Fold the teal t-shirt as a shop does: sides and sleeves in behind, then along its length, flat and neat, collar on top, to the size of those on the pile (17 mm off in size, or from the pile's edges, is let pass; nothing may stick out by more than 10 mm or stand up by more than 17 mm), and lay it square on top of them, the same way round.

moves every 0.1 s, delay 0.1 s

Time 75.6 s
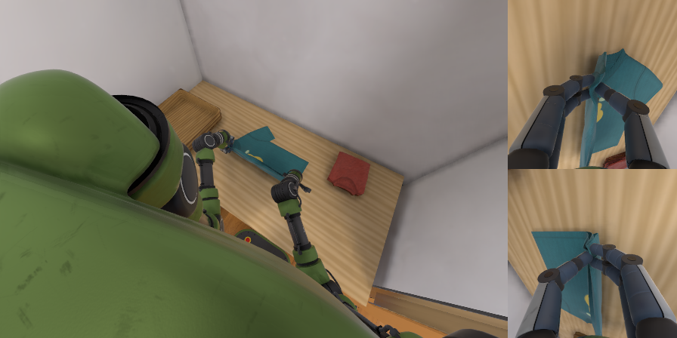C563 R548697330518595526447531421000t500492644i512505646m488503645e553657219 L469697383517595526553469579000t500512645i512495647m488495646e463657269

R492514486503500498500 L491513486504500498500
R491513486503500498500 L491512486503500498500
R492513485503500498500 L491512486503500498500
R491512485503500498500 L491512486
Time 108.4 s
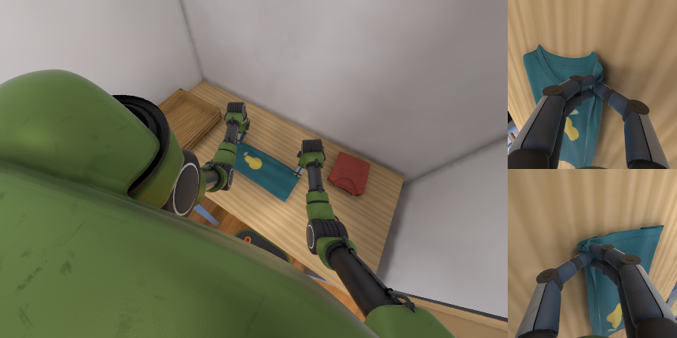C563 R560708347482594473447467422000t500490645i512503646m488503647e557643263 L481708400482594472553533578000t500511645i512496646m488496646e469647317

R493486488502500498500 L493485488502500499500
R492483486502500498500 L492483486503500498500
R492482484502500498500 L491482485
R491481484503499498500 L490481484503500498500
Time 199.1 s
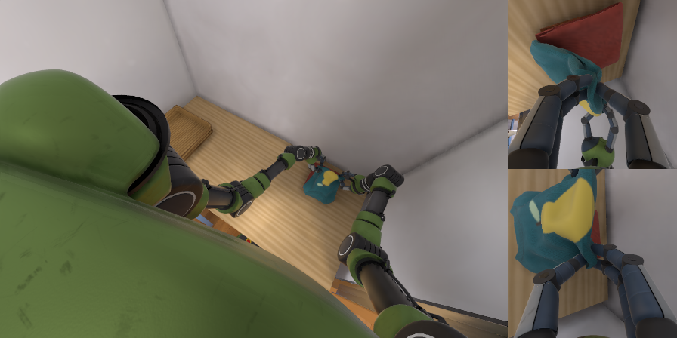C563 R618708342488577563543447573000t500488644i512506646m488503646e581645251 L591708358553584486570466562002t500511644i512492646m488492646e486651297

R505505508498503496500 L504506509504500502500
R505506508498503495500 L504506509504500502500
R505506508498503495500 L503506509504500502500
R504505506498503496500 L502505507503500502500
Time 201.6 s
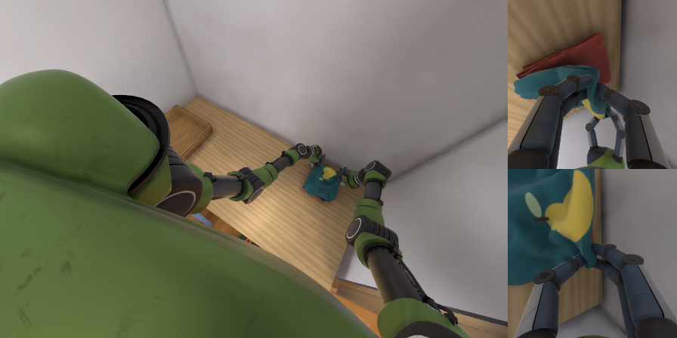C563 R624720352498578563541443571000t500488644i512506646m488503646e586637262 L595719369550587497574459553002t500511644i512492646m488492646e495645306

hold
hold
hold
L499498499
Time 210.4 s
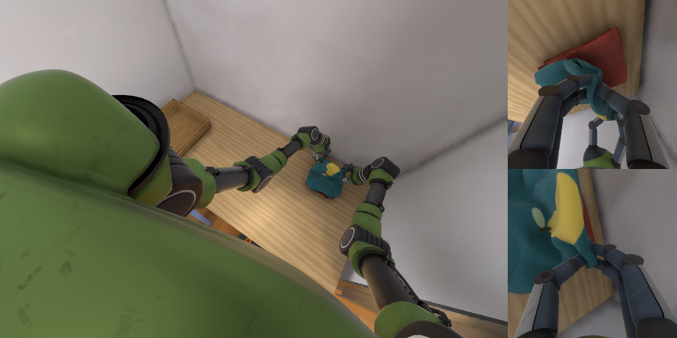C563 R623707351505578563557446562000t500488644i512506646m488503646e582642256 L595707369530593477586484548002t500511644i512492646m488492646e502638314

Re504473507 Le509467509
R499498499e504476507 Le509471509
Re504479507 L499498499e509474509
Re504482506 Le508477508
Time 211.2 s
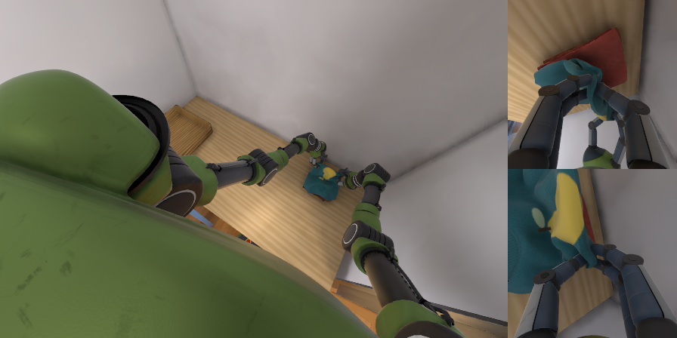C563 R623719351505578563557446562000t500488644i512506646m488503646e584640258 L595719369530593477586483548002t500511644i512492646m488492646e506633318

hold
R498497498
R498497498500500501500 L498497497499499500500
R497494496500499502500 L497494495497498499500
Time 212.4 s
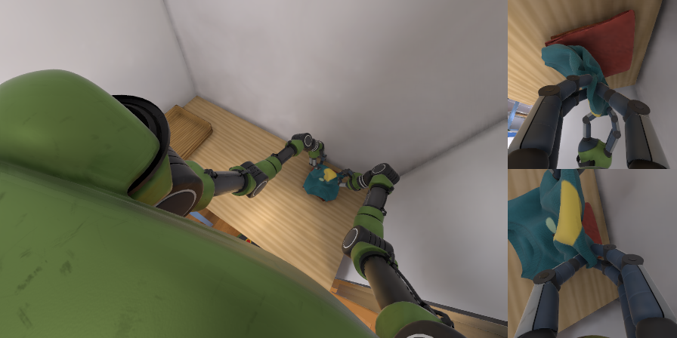C563 R619711346492579561562456565000t500488644i512506646m488503646e584642255 L592711362538587468579487560002t500511644i512492646m488492646e498642311

R491487488499499503500 L493487487
R491487488500499502500 L492487485497501499500
R491488487 L492487486498502499500
R491488487500500501500 L492488485
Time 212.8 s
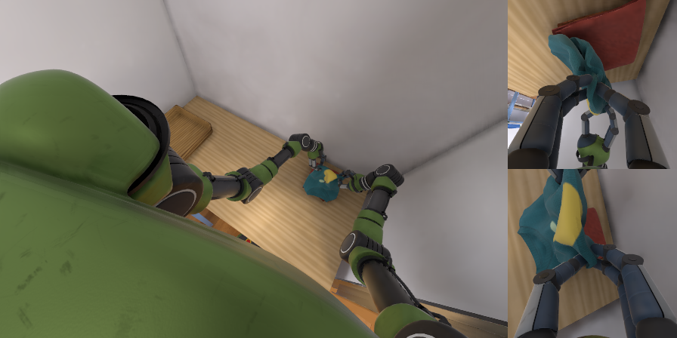C563 R616707341488579560562459566000t500488644i512506646m488503646e582644251 L590707358540584465578489562002t500511644i512492646m488492646e493646307

R491488487500500501500 L493488486499503499500
R492489489500500501500 L493489487
R493491490 L494490489499502499500
R496493493500499501500 L495494492
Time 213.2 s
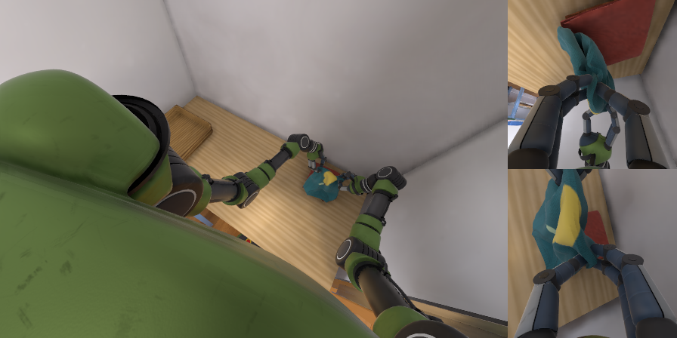C563 R614703337487579560563459566000t500488644i512506646m488503646e579648247 L587703353540584463580488560002t500511644i512492646m488492646e489649303

R497495495 L497496495499501500500
L498498497
hold
hold
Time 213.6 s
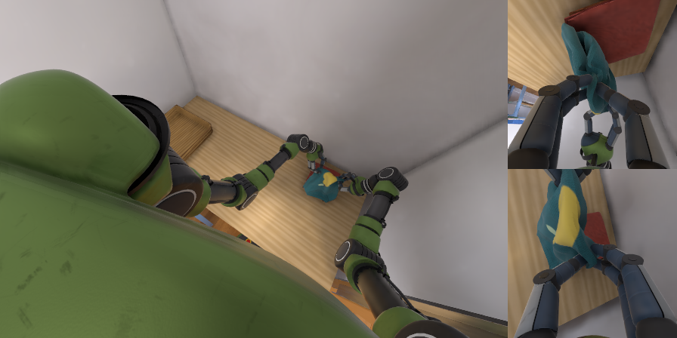C563 R613702336486579560563460567000t500488644i512506646m488502646e578648246 L587702352540583462580489559002t500511644i512492646m488492646e489649302

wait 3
R498499499
R498498499500501500500
R496495498501501500500 L499500500
R495493497502502499500 L499501500501500500500
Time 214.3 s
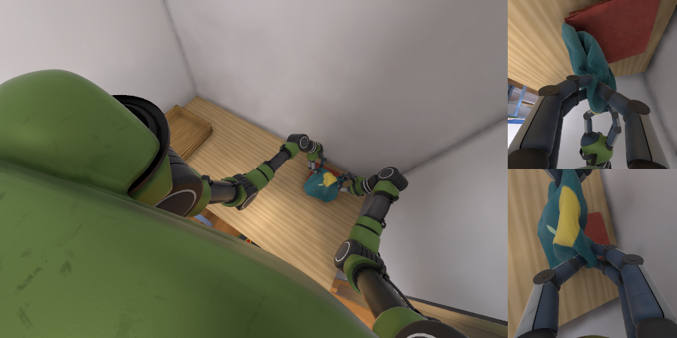C563 R613702336487579560563460566000t500488644i512506646m488502646e578648246 L587702352540583462580489559002t500511644i512492646m488492646e489649302

R494491497503502499500
R494491497503502499500 L499501499
R494491496503501500500 L499501499501500500500
R494491497503501499500 L499502499
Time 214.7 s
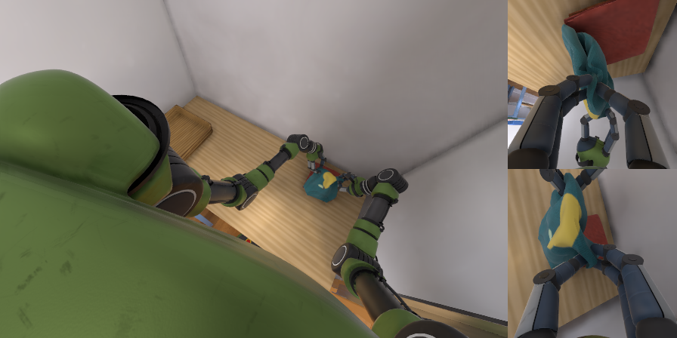C563 R611699335489577563564457564000t500488644i512506646m488503646e576650243 L587703352540584462580488559002t500511644i512492646m488492646e489649302

R494491497503501499500 L499502500502500500500
R494492497503502499500
R495493497
L498500499
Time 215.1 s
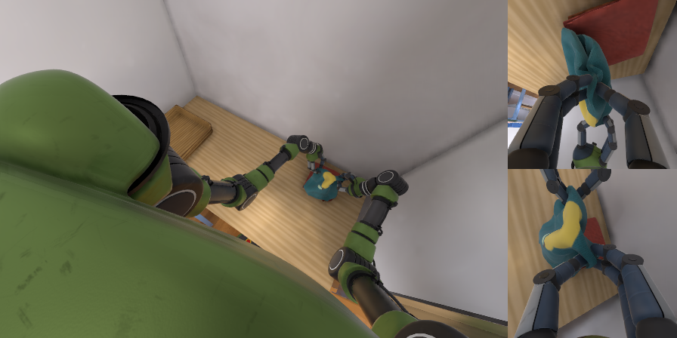C563 R609696335491575566565454561000t500488644i512506646m488503646e574651240 L587704352540584464580487558002t500511644i512492646m488492646e489649302

R498497499
hold
hold
R499499499
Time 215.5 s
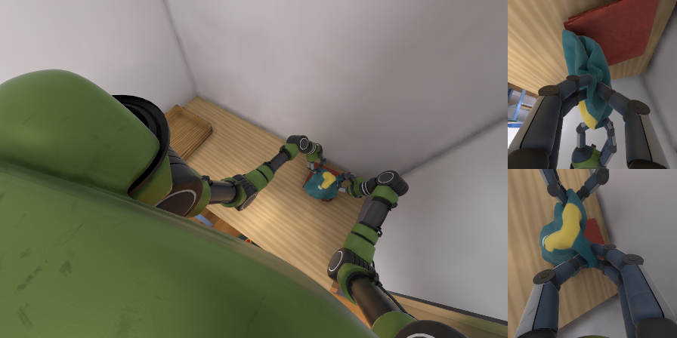C563 R609696334491575566565454561000t500488644i512506646m488503646e573652239 L586704352540584464580487558002t500511644i512492646m488492646e489649302

hold
hold
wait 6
R499499499501500500500 L499498499
R499498498 L499497498501500500500
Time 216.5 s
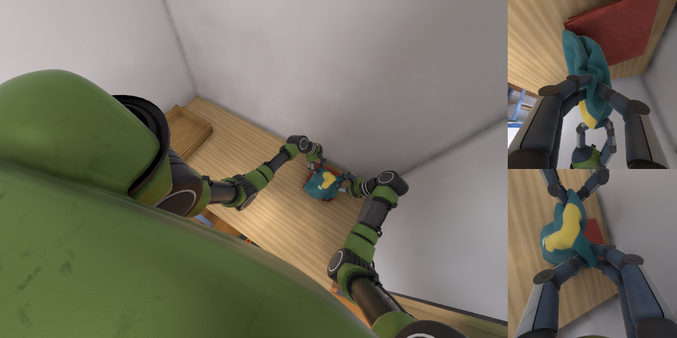C563 R609696334491575566565454561000t500488644i512506646m488503646e573652239 L586704352540584464580487558002t500511644i512492646m488492646e489649302

R498497496502500499500 L498494495502499498500
R497496494502499498500 L497491492503498497500
R496495492503498498500 L496487488504498495500
R496494490504498498500 L495484486505497494500
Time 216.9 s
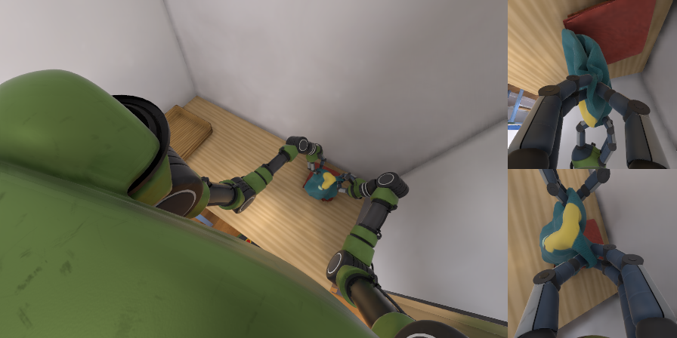C563 R609695333492573568564452560000t500488644i512506646m488503646e572652238 L586702351542584466579484559002t500511644i512492646m488492646e487650299

R496493490504498497500 L495483486505497493500
R496493490504498497500 L495483486505497493500
R496493490504498497500 L495483486505497493500
R496494489504498497500 L494484485505497493500
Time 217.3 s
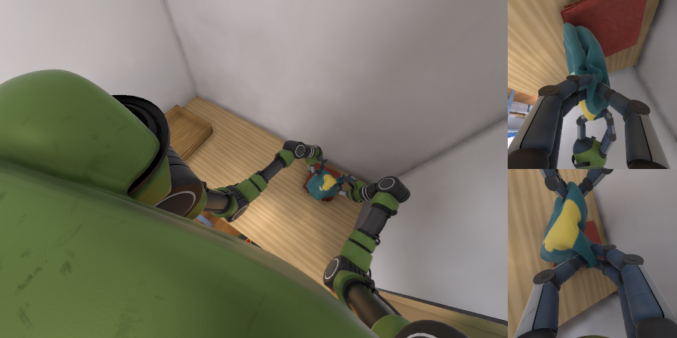C563 R608693330492570571561447559000t500488644i512506646m488503646e569654234 L585696346550583473575474561002t500511644i512492646m488492646e481653293

R495494487504498497500 L493487484504498494500
R493495484504498497500 L492490482503500495500
R492495483505497497500 L491492481503501496500
R492495482505497497500 L490493480
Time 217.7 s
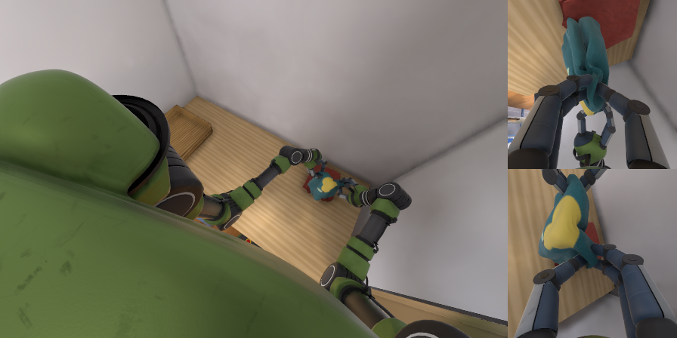C563 R606691326493567574557442558000t500488644i512506646m488503646e566655229 L583692341555580478572467560002t500511644i512492646m488492646e474656286

R492495482505497497500 L490494480502501497500
R492495482505498497500 L490494481502502497500
R493496483504498497500 L491495483
R493496486503498497500 L492495485501501498500
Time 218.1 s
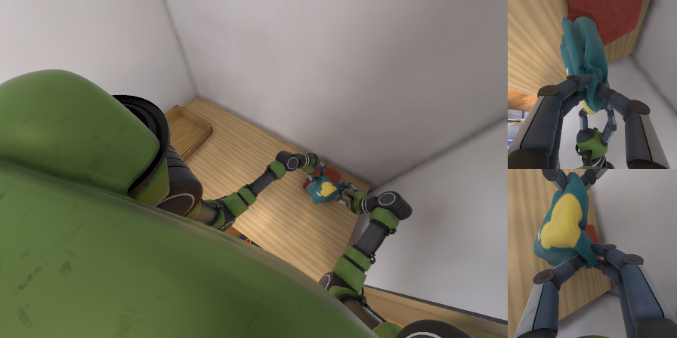C563 R603689320493563577553437556000t500488644i512506646m488503646e561656223 L580690335558579480572462558002t500511644i512492646m488492646e469657281

R495497490 L495496490
R497498494502499499500 L497498493
hold
hold
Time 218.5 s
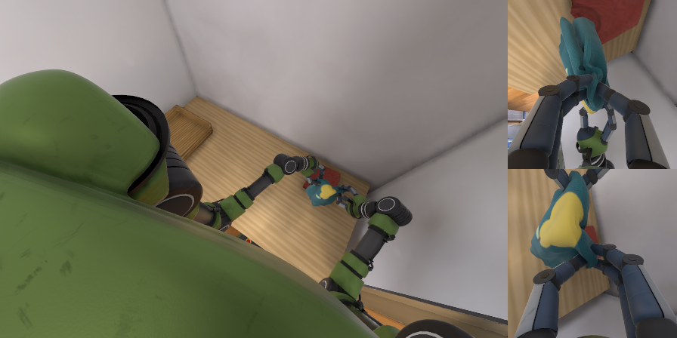C563 R602688317493561579551434556000t500488644i512506646m488503646e558657220 L578689331559578480572461558002t500511644i512492646m488492646e466657279

hold
hold
L499499499501500499500
hold
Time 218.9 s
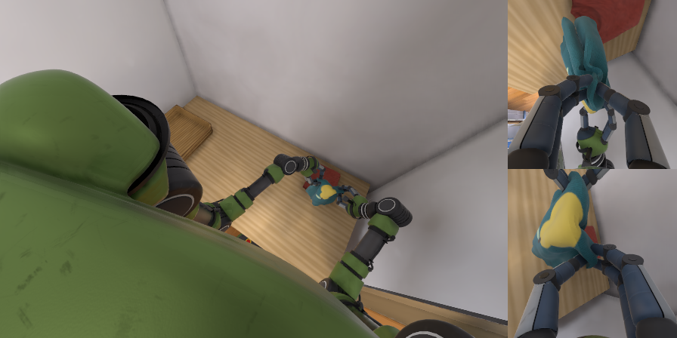C563 R602689317493561579551434555000t500488644i512506646m488503646e558657219 L578689331559578480572461558002t500511644i512492646m488492646e465657278

hold
hold
hold
hold
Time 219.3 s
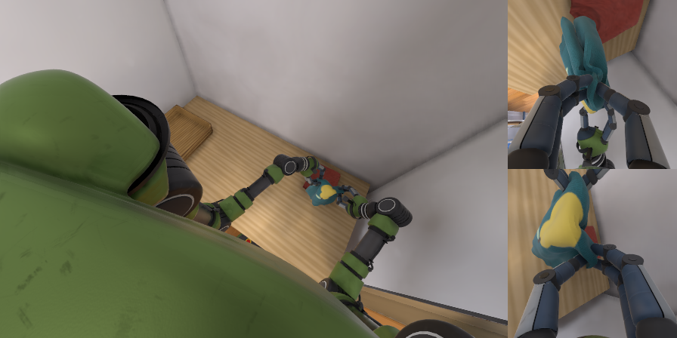C563 R602689317493561579551434555000t500488644i512506646m488503646e558657219 L578689331559578480572460557002t500511644i512492646m488492646e465657278

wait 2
R499500499
R499501500499500500500 L498500500
R499504500 L498503500500499500500
R498506501498499501500 L497506501
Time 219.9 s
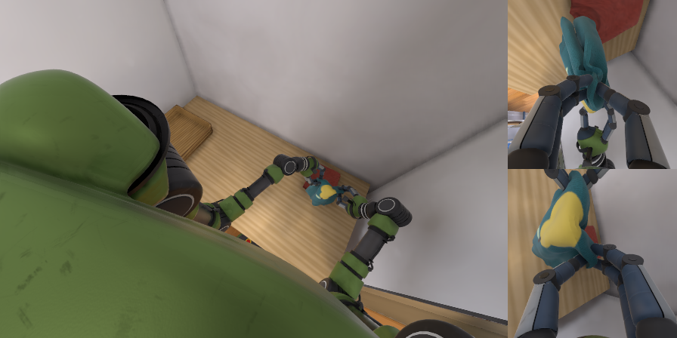C563 R602689317493561579551434556000t500488644i512506646m488503646e558657219 L578689331559578480571460558002t500511644i512492646m488492646e465657278

R498510501498499501500 L497510501499498499500
R498513502497498501500 L496513503499497499500
R499514504496498502500 L496514504499497499500
R500514506496498502500 L497513506499497499500
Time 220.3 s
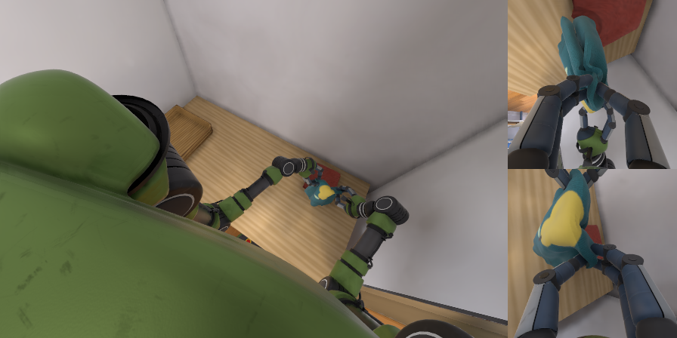C563 R602693318491563577551437558000t500488644i512506646m488503646e559657220 L577693332560578481570461560002t500511644i512492646m488492646e465657278

R502510509496499502500 L501510509499498500500
R505507512496500502500 L505507513499498501500
R508504515496500502500 L508504515498499502500
R509504516496500502500 L509503516498499503500
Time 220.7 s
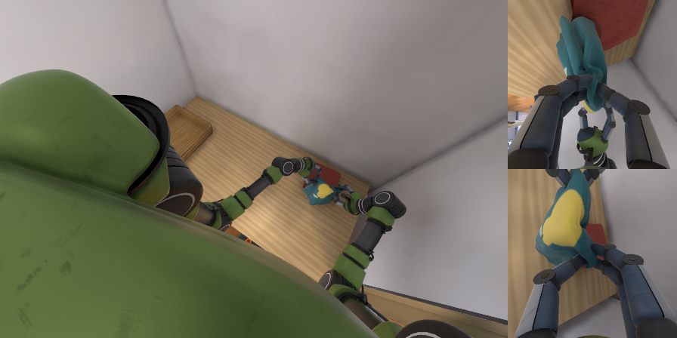C563 R603697321488567574552441562000t500488644i512506646m488503646e562656225 L578697336560578481568462562002t500511644i512492646m488492646e466657279

R509503516496500502500 L509503516498500503500
R509503516496500502500 L508503516498500503500
R508504515496500502500 L508504516498499502500
R508505515496500502500 L507505515497499503500
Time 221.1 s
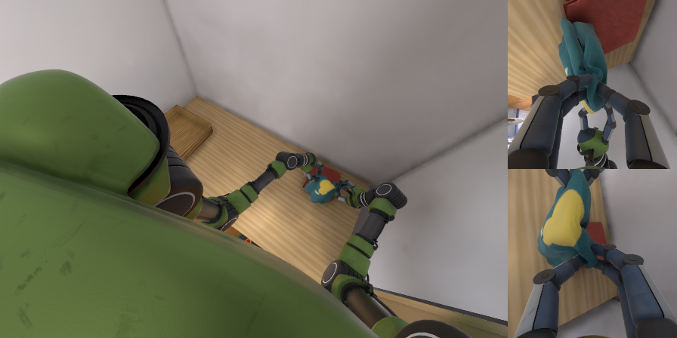C563 R607699327486570570554446565000t500488644i512506646m488502646e569654233 L582698342557579479570466563002t500511644i512492646m488492646e473656285

R507507514496500502500 L507507515497499503500
R508508514496500502500 L507508514497500503500
R507509514495501501500 L508509514498500503500
R508509514495501501500 L508509514498500503500
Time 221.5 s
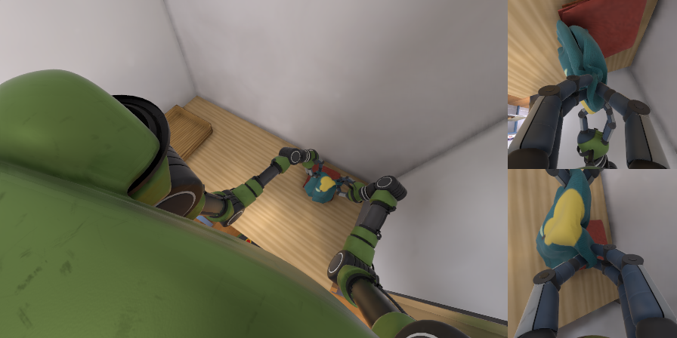C563 R609701332484573567555450567000t500488644i512506646m488502646e573652238 L584701347555580477570471565002t500511644i512492646m488492646e477655289

R507509513495500501500 L507509514497499503500
R507508512496500502500 L506508513497499503500
R505506510497500502500 L505506510
R504504508498500501500 L503505507499500502500
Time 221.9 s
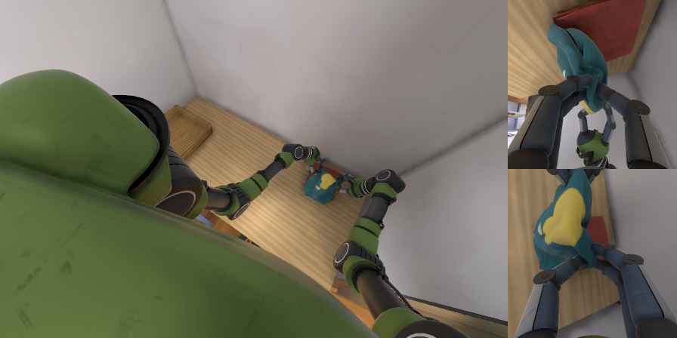C563 R612705336483576562556455570000t500488644i512506646m488502646e578649245 L587704351552581474571476566002t500511644i512492646m488492646e482653294

R502502505498500500500 L502503505
R501501502
L500500501
hold
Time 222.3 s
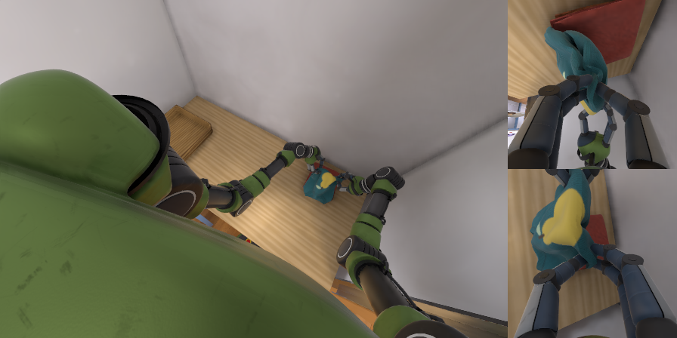C563 R613706338483577561556457571000t500488644i512506646m488502646e580647248 L588706353551582473571477566002t500511644i512492646m488492646e485652297

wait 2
R499499500 L500499500499500500500
R500500501500501500500 L500500501
R502500504500502501500 L502501505498499501500
R504501506500503501500 L503502508497498503500
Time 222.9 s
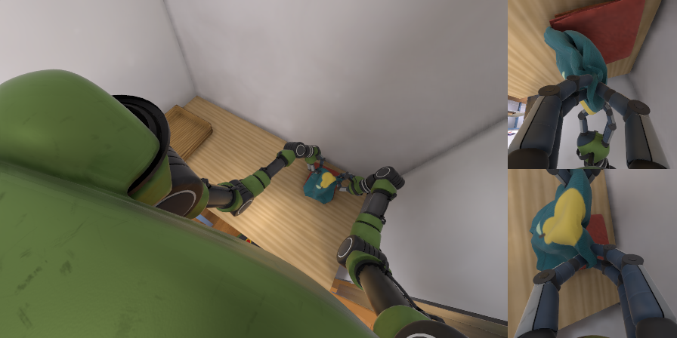C563 R613706339483578561556457571000t500488644i512506646m488502646e580646249 L588706354551582473571477566002t500511644i512492646m488492646e485651298

R506501509500503501500 L505502511496498503500
R507502510499504500500 L506503513496498503500
R507503510499504500500 L506504513497498503500
R506504510499504500500 L506504513498497502500
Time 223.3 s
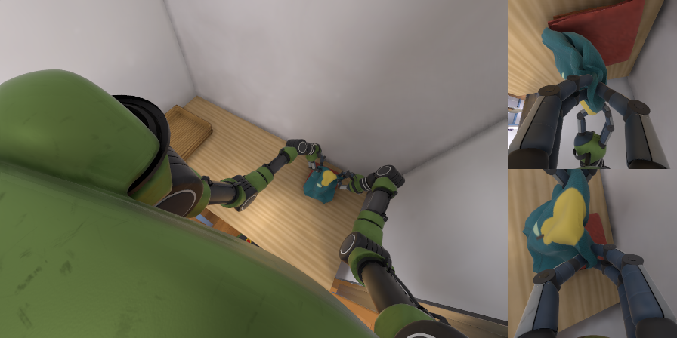C563 R615707342484578561559458569000t500488644i512506646m488502646e582645251 L590707357549582471571483568002t500511644i512492646m488492646e489649302

R506505509499504499500 L506505512499496501500
R506506509499504499500 L505506511499495501500
R506506509500504498500 L505506511500495500500
R506506509500504499500 L504507511500495500500
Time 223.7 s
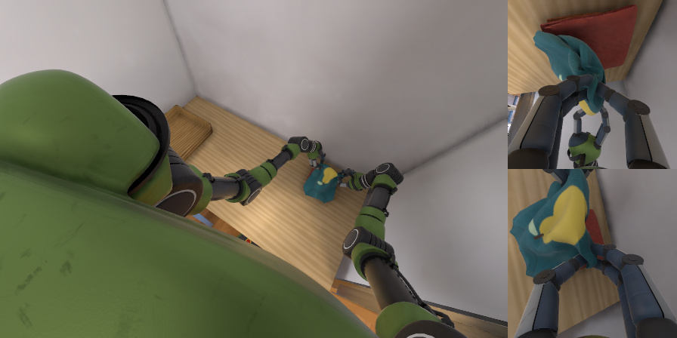C563 R618709345488579561563459566000t500488644i512506646m488502646e584642255 L592709362548582471568486572002t500511644i512492646m488492646e493646306

R506506508499504499500 L504506511500495500500
R505505508499504499500 L504506510500496500500
R503505505 L503504508500497500500
R502502503500502499500 L502502505
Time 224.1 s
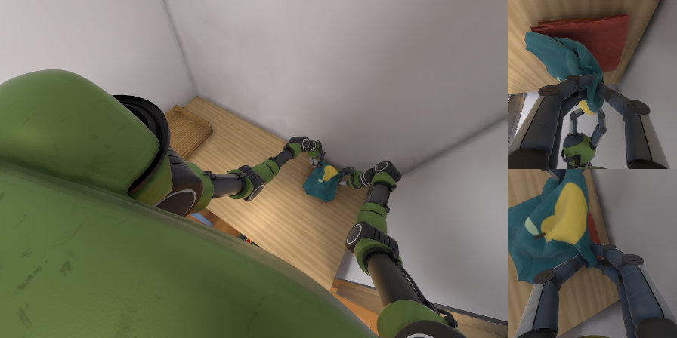C563 R620712348491579560565459564000t500488644i512506646m488502646e586640258 L594712366550582473564486575002t500511644i512492646m488492646e496644309

hold
hold
R499499499
hold
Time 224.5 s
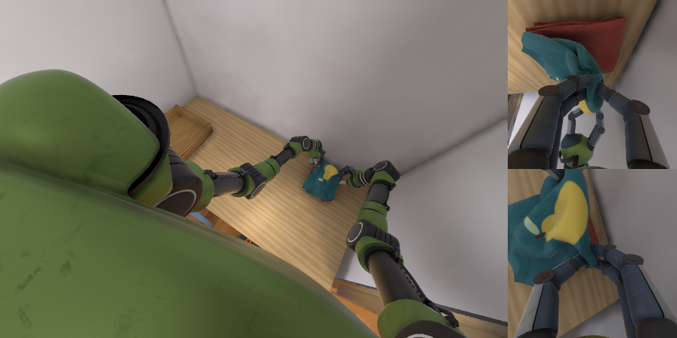C563 R621712349493579561566458562000t500488644i512506646m488502646e586639259 L595713367550582474563486576002t500511644i512492646m488492646e497643310

hold
R499500499500500499500 L499500500501500500500
R500501500499500498500 L499501500502501501500
R501503500498499497500 L500502501503503501500
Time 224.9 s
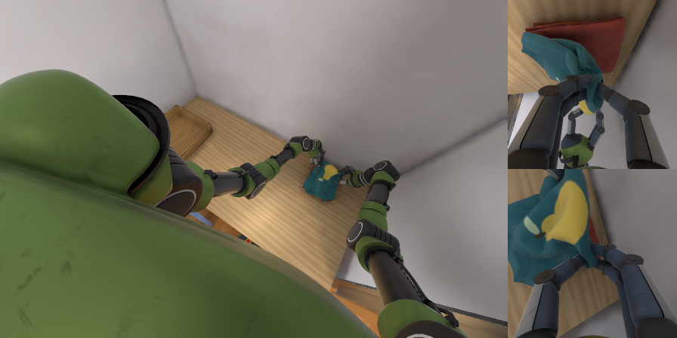C563 R621713349494579560566458562000t500488644i512506646m488502646e586639259 L595713367550583474563486576002t500511644i512492646m488492646e497643310

R502504501497499495500 L500504501504506502500
R502506501496499494500 L501505502505507502500
R502506502496499493500 L501507502505507503500
R502507502496499493500 L501507502505507503500
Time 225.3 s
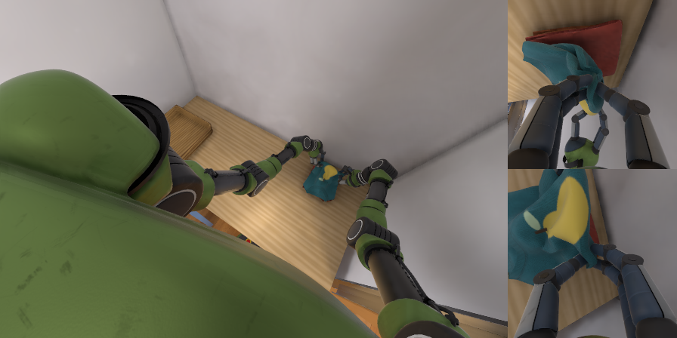C563 R622715350498582557562456565000t500488644i512506646m488502646e586637261 L595715368546585475569483570002t500511644i512492646m488492646e499641312

R503506502496499493500 L501506502505508503500
R502507501496499493500 L500506502505508502500
R502506501496500493500 L500505502506507502500
R501505500497500495500 L499505501505505502500
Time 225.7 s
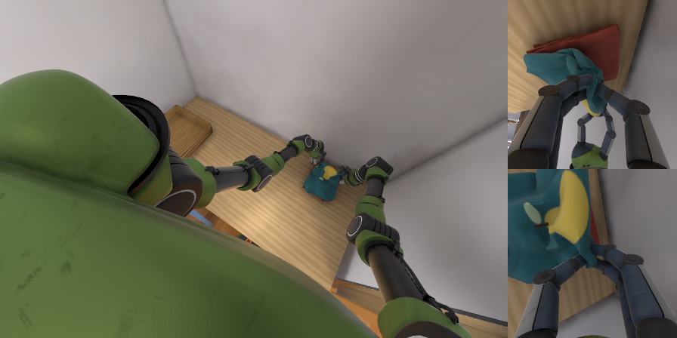C563 R624718351504585553558455568000t500488644i512506646m488502646e586636263 L596717369541588476575482563002t500511644i512492646m488492646e502638315

R501502500498500497500 L500502500503504501500
hold
L499499499
hold
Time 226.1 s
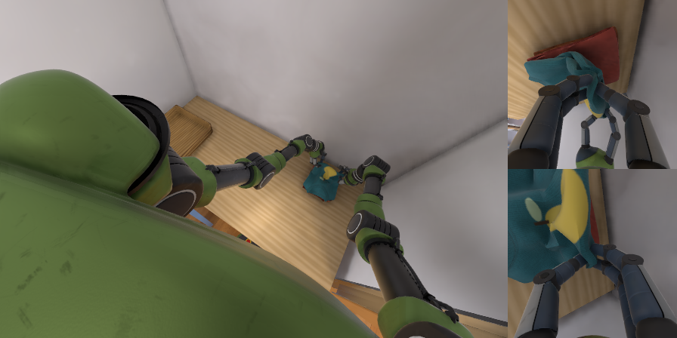C563 R624719351507586551556454569000t500488644i512506646m488502646e586635265 L596719370539589477578481559002t500511644i512492646m488492646e504636316

hold
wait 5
L499497498
hold
R499498499e500505501 Le499507499
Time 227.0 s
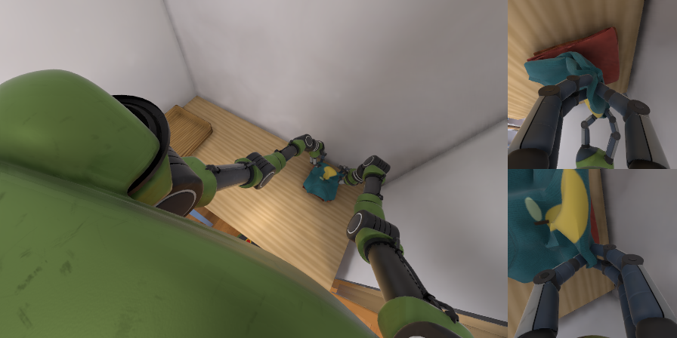C563 R624719351507586551556454569000t500488644i512506646m488502646e586635265 L596719370539589477578481559002t500511644i512492646m488492646e504636316

Re499512499 L498498499e497513497
Re498518497 Le495520496
Re498521497 Le495523495
Re498523497 Le495525495
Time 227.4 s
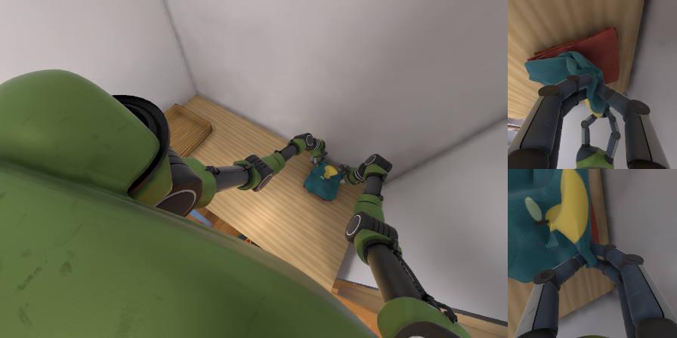C563 R624715351507586551556454569000t500488644i512506646m488502646e585635264 L596715370539589478578481559002t500511644i512492646m488492646e502637315

Re498525498 Le496527496
Re499526498 Le496528496
Re499527499 Le497528497
Re499527499 Le498528498
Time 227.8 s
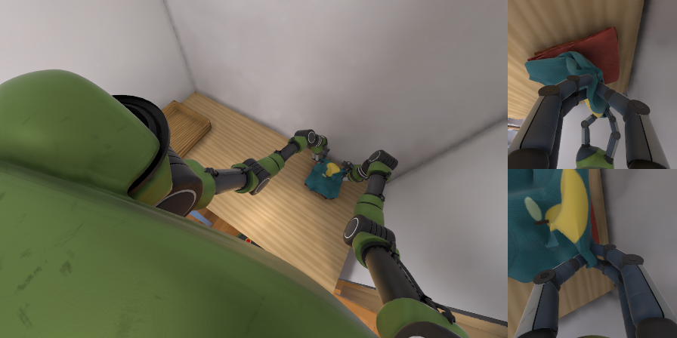C563 R624707351507586551556454569000t500488644i512506646m488502646e584636262 L596707370539589478578480559002t500511644i512492646m488492646e500639313

Re500526500 Le499528498
Re500525501 Le499526499
Re501523501 Le500524500
Re501520502 L499499499e501521501
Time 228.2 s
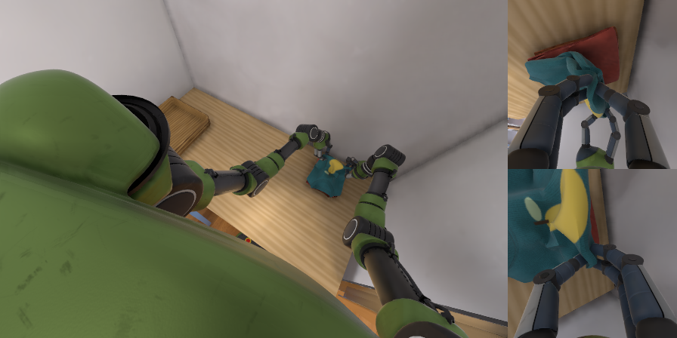C563 R624698351507586551556454569000t500488644i512506646m488502646e584637261 L596698370539589478578481559002t500511644i512492646m488492646e499640311

Re501516502 Le501517501
R499500499e501513502 L499500499e502513502
Re501509502 Le502509502
hold
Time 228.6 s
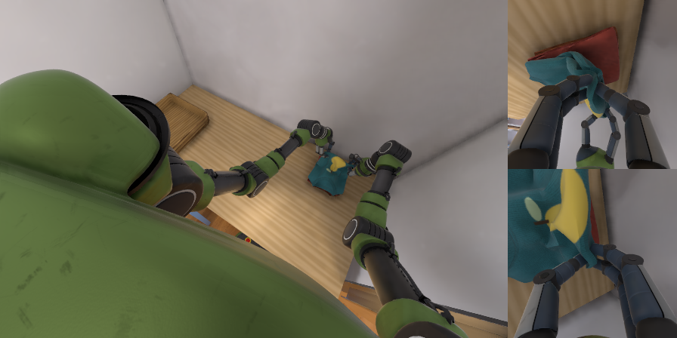C563 R624692351507586551556454569000t500488644i512506646m488502646e584638261 L596692370539589478578481559002t500511644i512492646m488492646e498641311

hold
hold
R500500500499500499500 L499501500501500501500
R500502501 L500502500
R501504502497500498500 L501504502502501503500
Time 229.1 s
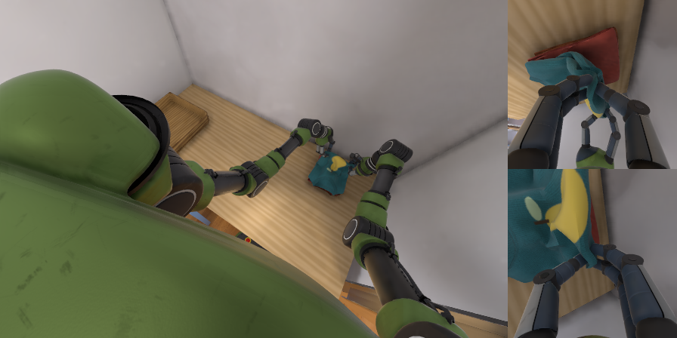C563 R624691351507586551556454569000t500488644i512506646m488502646e584638261 L596691370539590478578481559002t500511644i512492646m488492646e498642311

R502506503495499497500 L502506503503501504500
R504507505494499496500 L502507505503501505500
R504509505493499497500 L502509505503501505500
R504509505493500497500 L502509505504501505500
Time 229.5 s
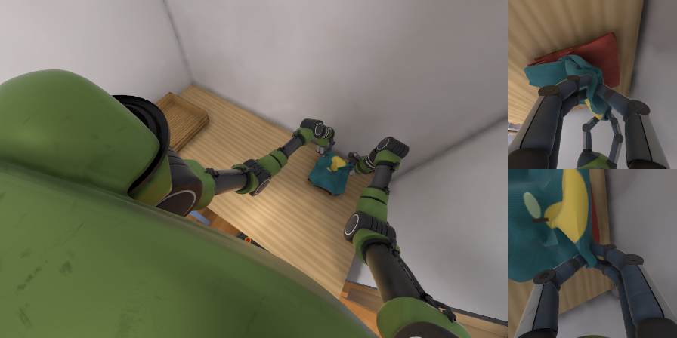C563 R626694353510589545554457573000t500488644i512506646m488502646e585635266 L597694372533592480580483558002t500511644i512492646m488492646e501640313

R503508504493500497500 L502509505504501505500
R503507505494500496500 L502508505504501505500
R502507504494499496500 L502508504503501505500
R502506503495499497500 L502506503503501504500
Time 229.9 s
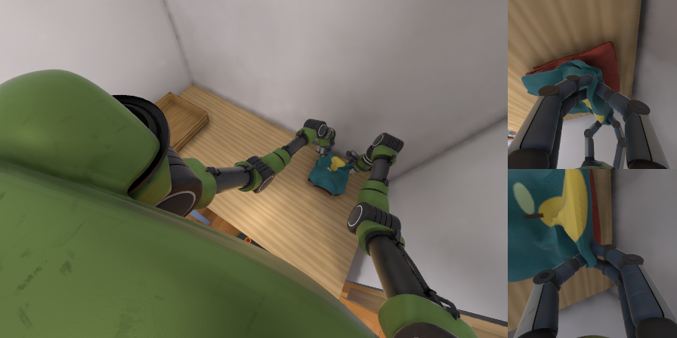C563 R627697354513591539553461575000t500488644i512506646m488502646e586631270 L598697373528595484582485556002t500511644i512492646m488492646e503638314

L501504502502500503500
R500501500498500499500
hold
hold
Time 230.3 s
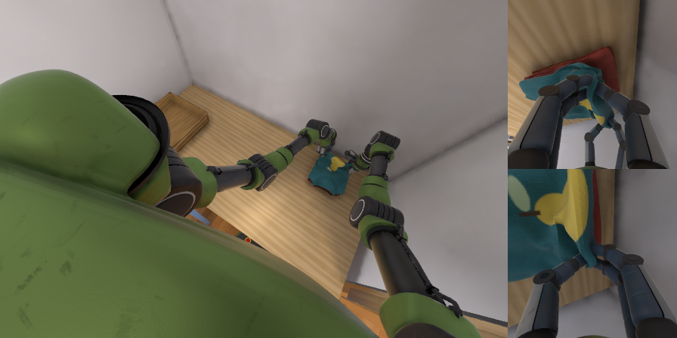C563 R628699355514593535551463577000t500488644i512506646m488502646e587627274 L598699374525596486582487556002t500511644i512492646m488492646e506636315

hold
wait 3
L500500500
hold
hold
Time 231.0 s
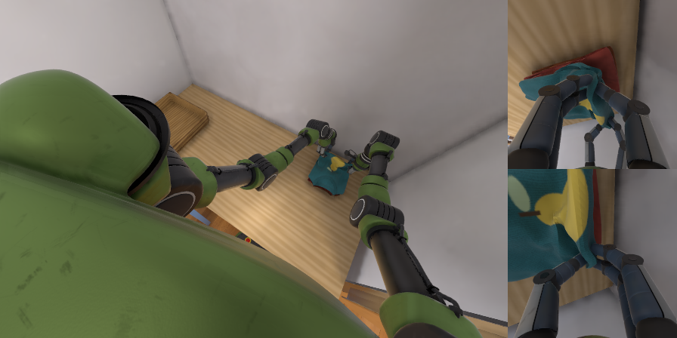C563 R628699355514593535551463577000t500488644i512506646m488502646e587627274 L598699374525596486582487556002t500511644i512492646m488492646e506636315

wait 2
R500500499
R500501500 L499501500501500500500
R501503501501500499500 L500503501502500501500
R501505502501500498500 L501505502502500501500
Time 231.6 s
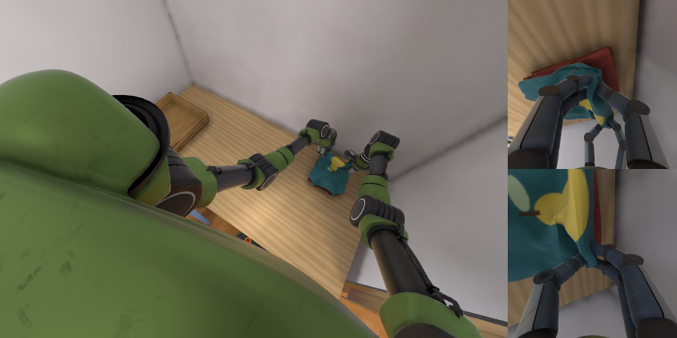C563 R628699355514593535551463577000t500488644i512506646m488502646e587627274 L598699375525596486582487556002t500511644i512492646m488492646e506635315

R501506503502500498500 L502505503503500501500
R501506503501500498500 L501506503503500501500
R502507503501500498500 L501506503503499501500
R502506503501500497500 L501507503503499501500
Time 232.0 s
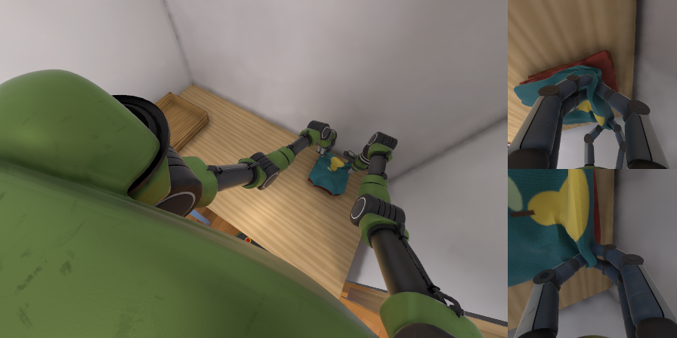C563 R629702357517592536550461577000t500488644i512506646m488502646e587625276 L599702376523597489582486555002t500511644i512492646m488492646e508634316

R501507503 L502506504503499501500
R501507502501500498500 L501506504503500502500
R501505502501500498500 L501504502
L500503501
